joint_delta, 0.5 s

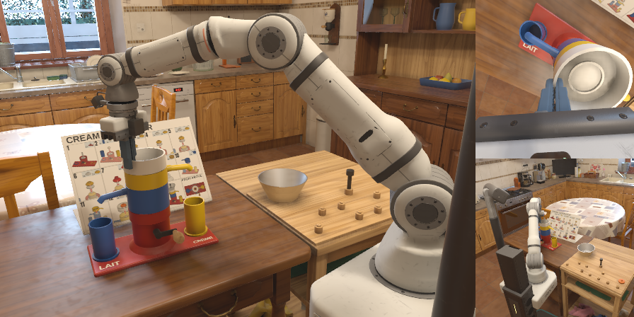R joints -32 39 66 0 75 8, 613 341 260, 0 0 -100, 41 -91 0, 2. Torso joints 486. Base. Camera -256 676 582, 75 -57 -33, -61 -79 -3

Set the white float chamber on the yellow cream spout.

R500501501499498501512
